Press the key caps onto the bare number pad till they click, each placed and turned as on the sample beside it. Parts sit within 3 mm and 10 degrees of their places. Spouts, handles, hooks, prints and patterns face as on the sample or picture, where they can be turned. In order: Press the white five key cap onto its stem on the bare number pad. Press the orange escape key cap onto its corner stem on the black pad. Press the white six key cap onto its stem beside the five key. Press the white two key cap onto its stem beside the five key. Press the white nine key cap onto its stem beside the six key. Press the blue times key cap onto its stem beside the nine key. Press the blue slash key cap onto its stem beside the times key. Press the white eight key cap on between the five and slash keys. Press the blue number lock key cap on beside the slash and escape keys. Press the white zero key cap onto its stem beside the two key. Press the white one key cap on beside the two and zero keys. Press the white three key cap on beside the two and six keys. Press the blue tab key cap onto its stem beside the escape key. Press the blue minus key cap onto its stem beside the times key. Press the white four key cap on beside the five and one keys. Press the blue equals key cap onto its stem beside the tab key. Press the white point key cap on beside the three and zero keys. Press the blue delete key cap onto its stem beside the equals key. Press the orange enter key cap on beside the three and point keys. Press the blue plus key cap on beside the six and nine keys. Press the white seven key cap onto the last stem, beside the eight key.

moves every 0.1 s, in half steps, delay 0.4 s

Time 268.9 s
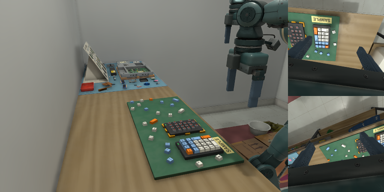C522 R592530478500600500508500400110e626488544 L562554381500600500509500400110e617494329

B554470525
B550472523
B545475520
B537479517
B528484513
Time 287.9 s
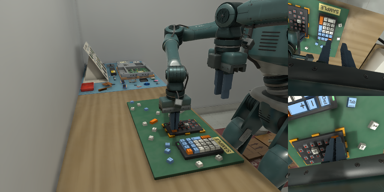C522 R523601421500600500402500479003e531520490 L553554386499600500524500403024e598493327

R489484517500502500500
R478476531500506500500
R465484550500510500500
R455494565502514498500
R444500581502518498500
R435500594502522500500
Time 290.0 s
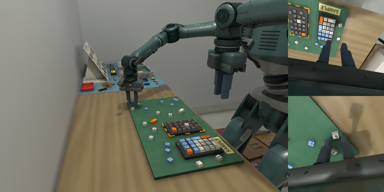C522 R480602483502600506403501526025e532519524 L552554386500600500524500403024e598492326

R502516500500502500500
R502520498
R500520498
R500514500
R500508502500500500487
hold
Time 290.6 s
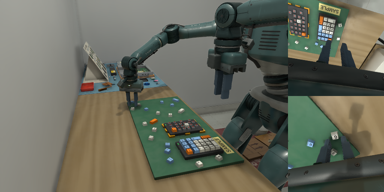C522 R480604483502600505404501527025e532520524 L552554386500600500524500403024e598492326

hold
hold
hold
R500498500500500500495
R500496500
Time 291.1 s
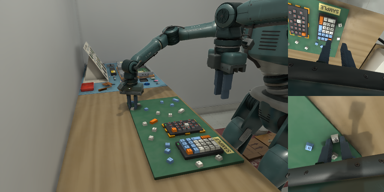C522 R480607483502600505404501527016e532522523 L552554386500600500524500403024e598492326

R502490498
R506482496500496500500
R515466487500484500500
R527454477500472498500
R542460462498456498500
R557474449498442498500
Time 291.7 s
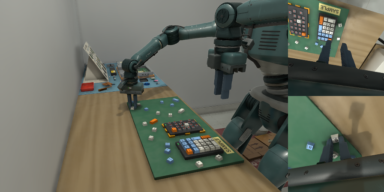C522 R481605482502600505404501527015e532521523 L552554386500600500524500403024e598492326

R573486434498426498500
R584496423498412498500e495484486
R590500417496400500500
R592502417498392500500
R594502417498392500500
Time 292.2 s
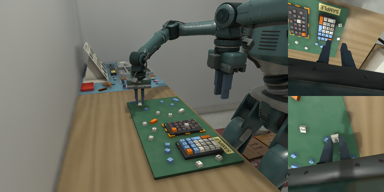C522 R491596473501600505401501488015e533516526 L552554386500600500524500403024e598492326

R592504417500396502500
R586506421500406502500
R576508430500418502500e491496440
R561508445500434502500
R548506457500450502500
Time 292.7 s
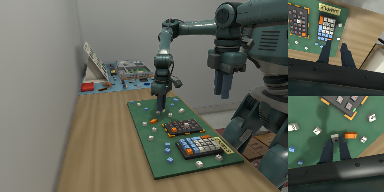C522 R513596452497600502445500416015e531514519 L552554386500600500524500403024e598493326

R532504470500468500500
R519502483500480500500
R508502492
R504500496500498500500
R500500500
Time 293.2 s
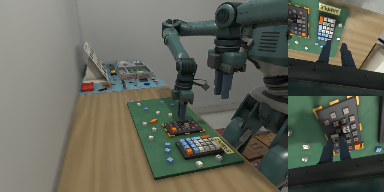C522 R533598434495600499517500401015e529514504 L552554386500600500524500403024e598493327

hold
hold
hold
R498506500
R498510500
R498512500
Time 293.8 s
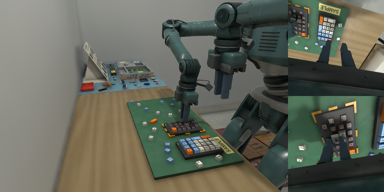C522 R535598433495600499522500403015e529514502 L552554386500600500524500403024e598493327

R500512500
R500510502
R500506502500500500510
R500502500500500500504
hold
R502498500500500498500
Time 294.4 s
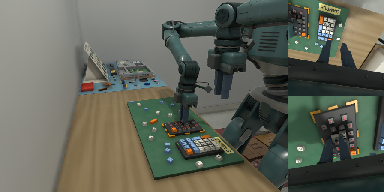C522 R535600433495600499522500403015e529516502 L552554386500600500524500403024e598493327

R504496502502500496500
R506496502502500494500
R508496502502500494500
hold
R502500500500500498500
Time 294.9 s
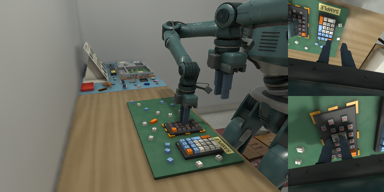C522 R535601433495600499522500403019e529516502 L552554386500600500524500403024e598493327

R500500500500500498487
hold
hold
hold
R500502500
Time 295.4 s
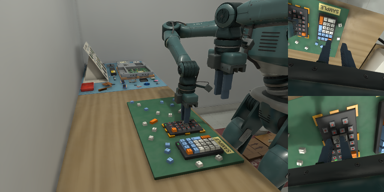C522 R536600433499600500522500403019e529516502 L552554386500600500524500403024e598493327

R500506500
R500508500
R500510500
R500512500
R500512498
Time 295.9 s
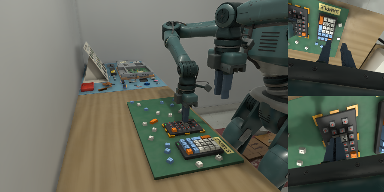C522 R536600433500600500522500403003e529516502 L552554386500600500524500403024e598493327

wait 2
R498504500
R494494500500500500522
R480484503
R466478506498498502500
R446484509498496502500
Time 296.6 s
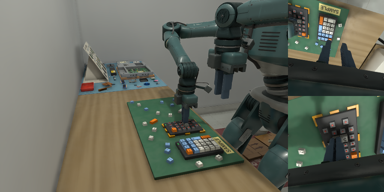C522 R536601433500600500522500403003e529517502 L553554386500600500524500403024e598493327

R429496512500496502500
R411502517500496502500
R399502520498494504500
R399504520498494504500
R407510517500494504500
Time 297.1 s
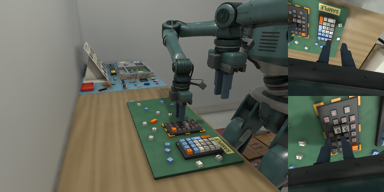C522 R529598434499600499524500403025e529515504 L552554386500600500524500403024e598493327

R423514512500496504500
R438516509500496504500
R458512506
R476508505
R490502503
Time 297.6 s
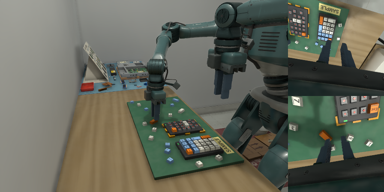C522 R504599439497600499529500404025e529518505 L552554386500600500524500403024e598493327

R496500500
hold
hold
R500508500
R500516500
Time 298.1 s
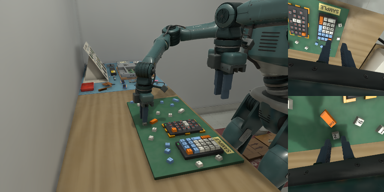C522 R494602441496600499530501405025e530521503 L552554386500600500524500403024e598493327

R500520500
R500520498
R500516500
R500508500498500500488
hold
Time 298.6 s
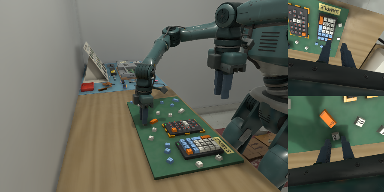C522 R493604441496600499530501405025e530521503 L552554386500600500524500403024e598493327

hold
R500500500500500500495
hold
hold
hold
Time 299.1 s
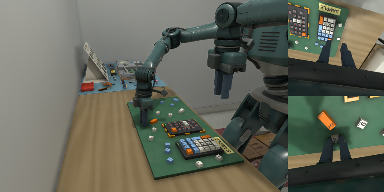C522 R493607441495600499530500405016e530523502 L552554386500600500524500403024e598493327

hold
R500496500
R502490500500502500500
R504480500500506500500e498480502
R508466498500520500500
R514456497500536498500
R524462495498554496500
R532472492498572496500
R542486492498590496500
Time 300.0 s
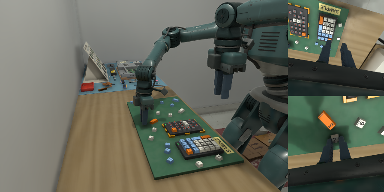C522 R494605441495600499528500404016e530521503 L552554386500600500524500403024e598493326

R549496489498604496500
R557500487498610494500
R563500485498612494500
R571500484498610496500
R575502484500608496500e498488492
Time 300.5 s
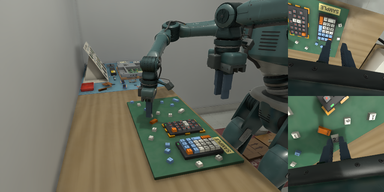C522 R501596439497600500472499404016e529515505 L552554386500600500524500403024e598493326

R577502484502610496500e499488484
R575502482502612496500e499496482
R567504484502612496500e499502484
R561506487504612496500e499506484
R553506489504608496500
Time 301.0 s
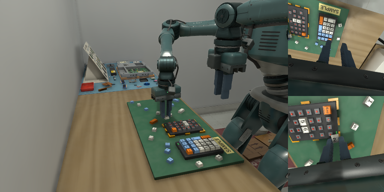C522 R519596435500600500404500474016e529514504 L552554386500600500524500403024e598493326

R545506490504600498500
R536506490504584498500
R528504492504568498500
R518504497502548498500
R512502497502528500500
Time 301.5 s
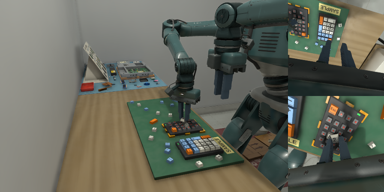C522 R536597431503600501428502569016e529514500 L552554386500600500524500403024e598493327

R506502498500514500500
hold
hold
hold
R500506502
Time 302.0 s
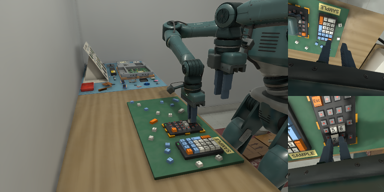C522 R543598430505600501475500597016e530516498 L552554386500600500524500403024e598493327

R500512502500502500500
R500514500
R500514500
R500510500
R500506500500500500510
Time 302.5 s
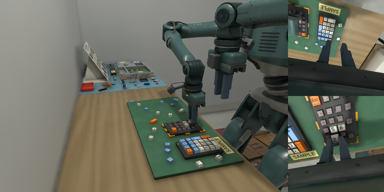C522 R544599430505600501477501597016e530516498 L552554386500600500524500403024e598493327

R500502500500500500504
hold
R498498498500500502500
R496494498498500504500
R494492498498500506500
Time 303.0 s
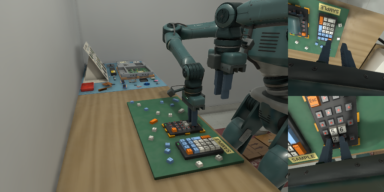C522 R544602430505600500478501598018e530518498 L552554386500600500524500403024e598493327

R492494498498500508500
hold
hold
hold
R500500500500500500487
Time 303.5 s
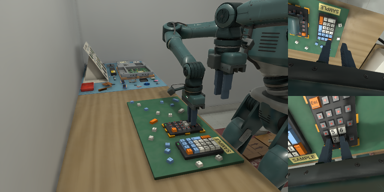C522 R543601430502600500478500598020e530517498 L552554386500600500524500403024e598493327

hold
hold
hold
R500502500
R500508500
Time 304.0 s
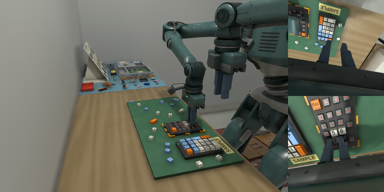C522 R542600429500600500478500598009e530516497 L552554386500600500524500403024e598493327

R500512500
R500512500
R500512500
hold
hold
R500504502 L496500502500492500500
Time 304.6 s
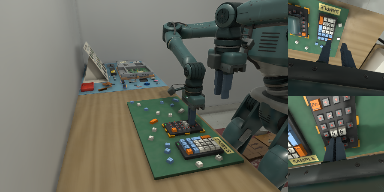C522 R542601429500600500478500598003e530517497 L552554386500600500524500403024e598493327

R498496506500500500522 L494500504502482500500
R495484520 L490500509502466500500e490490507
R490476535500502498500 L487498513500450500500e485486511
R483484555 L481500519500432500500e479484517
R478496571500504498500 L475502523502416500500e475486521
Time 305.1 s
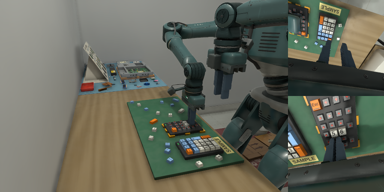C522 R542601429500600500478500598003e530517497 L552554386500600500528500404024e597493327

R471500590500504498500 L469500528502402500500e469484528
R468500606502504498500 L466498532502394498500e466484532
R464500614502506498500 L462500538502390498500e462482538
R462502618500508498500 L456500542502388498500e458482544
R462504618500506496500 L450504547502388498500e457484550
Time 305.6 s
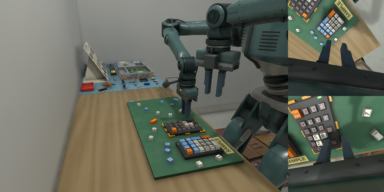C522 R537598443501600500480501598025e530513509 L547554391499600501578501437024e593490330

R464506616502506496500 L445510551502388498500e453488559
R464510608502506498500 L441520553500388498500e449494565
R467512596 L439534555502388498500e448502571
R474512578502504500500 L441548555502388498500
R481510561 L445562553502388496500
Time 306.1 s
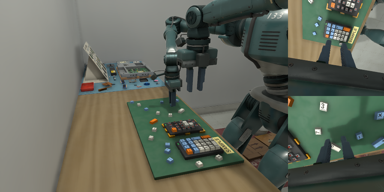C522 R527598475504600500485501599025e538511538 L535555402500600502594499535024e582485342

R488508541500502498500 L449576549502388496500
R491506525 L452586543500388496500
R495502510 L458592538500388496500
L464592534500390496500
L469584528500398496500
